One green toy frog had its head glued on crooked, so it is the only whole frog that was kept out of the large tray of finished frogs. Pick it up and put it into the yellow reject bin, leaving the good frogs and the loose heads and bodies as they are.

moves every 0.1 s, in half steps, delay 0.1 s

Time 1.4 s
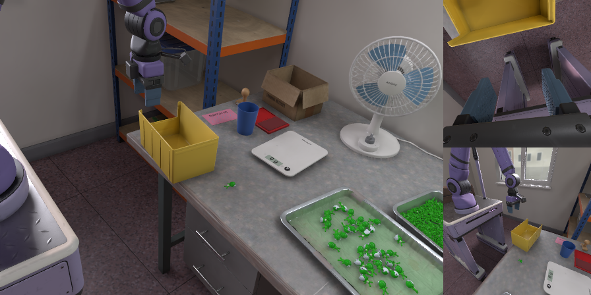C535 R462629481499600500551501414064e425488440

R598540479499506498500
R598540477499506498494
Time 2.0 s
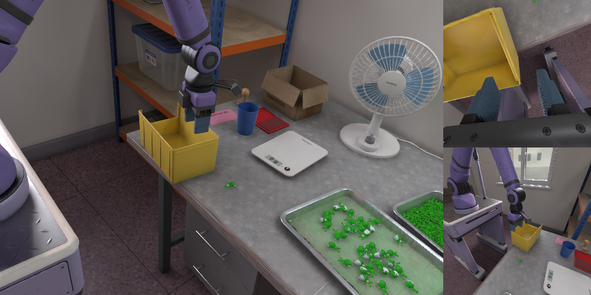C535 R495643474499600499543500410052e449502443

R594544479501506497500
R592552479500508500497
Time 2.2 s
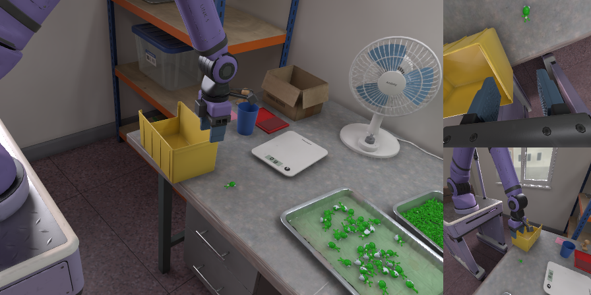C535 R508649471500600500541500409052e460510443

R577568484500508500500
R557584488499508498500
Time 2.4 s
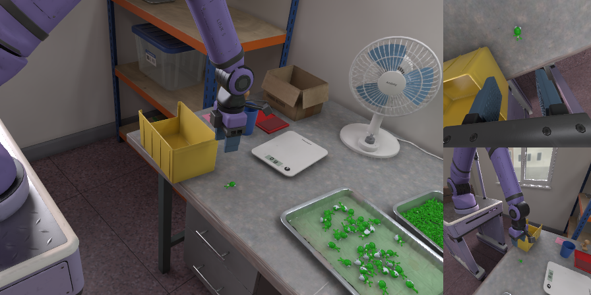C535 R515654470499600500539500408049e464514443

R534592494501506497500
R513588496501506497500
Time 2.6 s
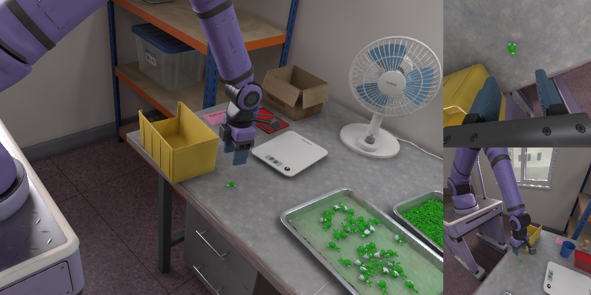C535 R521664469500600499536500407049e471522444

R499570498
R496554501500504500500
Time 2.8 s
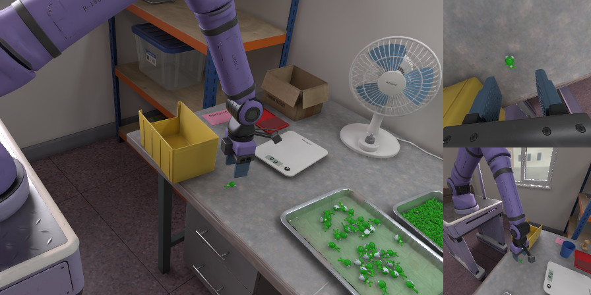C535 R521675469500600500534500406049e477533447

R498530501
R497512499
